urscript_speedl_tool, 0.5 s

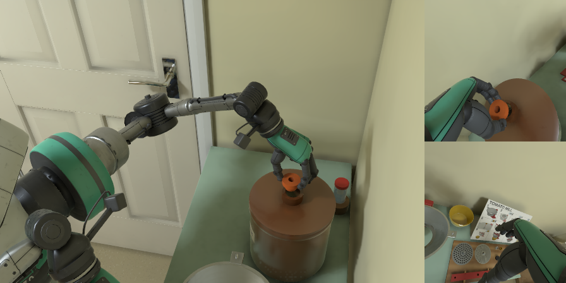R -162 713 342, 0 100 0, 76 0 -64, 96, tips 15 -12 123, 21 106 124, 4 106 125, -13 107 122, -28 104 102. L 139 834 758, 2 100 -1, -92 2 40, 34, tips 16 -20 124, 25 -69 126, 6 -69 125, -10 -43 56, -22 -42 51. Base. Camera 1109, -4 68 73, 100 5 0

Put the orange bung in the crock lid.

speedl(in_tool([0.000, 0.000, 0.000, 0.00, 0.00, 0.00]), a=5) # right
rq_move(0) # right
set_thumb([0.000, 0.000, 0.000]) # right
set_index([0.000, 0.000, 0.000]) # right
set_middle([0.000, 0.000, 0.000]) # right
set_ring([0.000, 0.000, 0.000]) # right
set_little([0.000, 0.000, 0.000]) # right
speedl(in_tool([0.003, -0.006, 0.001, -0.01, 0.00, -0.02]), a=5) # left
rq_move(203) # left
set_thumb([0.000, 0.000, 0.000]) # left
set_index([0.000, 0.000, 0.000]) # left
set_middle([0.000, 0.000, 0.000]) # left
set_ring([0.000, 0.000, 0.000]) # left
set_little([0.000, 0.000, 0.000]) # left
set_base([0.000, 0.000, 0.000])
